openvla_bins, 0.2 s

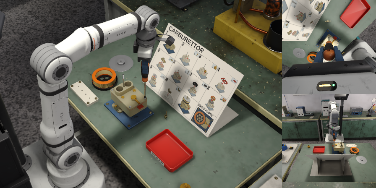R 19 -102 1478, 0 69 73, -15 72 -68, 31. Base. Camera 1292, 0 -68 -73

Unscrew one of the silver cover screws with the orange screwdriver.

129 127 128 129 67 64 0 128 128 128
